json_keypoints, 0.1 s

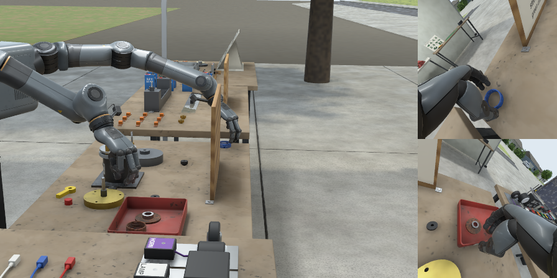R 724 -220 112, 1 0 -100, 97 -26 1, 30, tips 17 23 123, 26 70 124, 6 70 124, -13 40 67. L 699 513 38, -1 0 -100, -98 21 1, 58, tips 17 -10 124, 27 -84 125, 6 -84 125, -13 -40 66. Base. Camera 1490 -1343 591, -40 87 -27, 91 42 1
{"right": {"points": [723.0, -219.5, 231.9, 699.4, -213.1, 111.8, 748.0, -226.2, 112.1], "thumb": [17.0, 23.3, 123.2], "index": [25.6, 70.1, 124.4], "middle": [5.6, 70.3, 124.2], "ring": [-13.1, 40.3, 67.2]}, "left": {"points": [699.2, 513.2, 158.0, 660.7, 521.4, 38.2, 736.5, 505.1, 37.8], "thumb": [16.5, -9.9, 123.7], "index": [26.9, -83.7, 124.8], "middle": [5.6, -84.2, 124.7], "ring": [-13.1, -40.2, 66.3]}, "base": [0.0, 0.0, 0.000]}

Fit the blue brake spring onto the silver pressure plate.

{"right": {"points": [722.7, -219.4, 232.4, 699.1, -213.1, 112.3, 747.7, -226.1, 112.6], "thumb": [17.1, 23.1, 123.2], "index": [25.5, 70.3, 124.5], "middle": [5.6, 70.3, 124.1], "ring": [-13.2, 40.4, 66.5]}, "left": {"points": [699.0, 513.2, 140.7, 660.9, 521.6, 20.8, 736.7, 505.0, 20.6], "thumb": [16.6, -9.9, 123.7], "index": [26.6, -83.4, 124.8], "middle": [5.6, -83.8, 124.8], "ring": [-13.3, -39.9, 66.0]}}
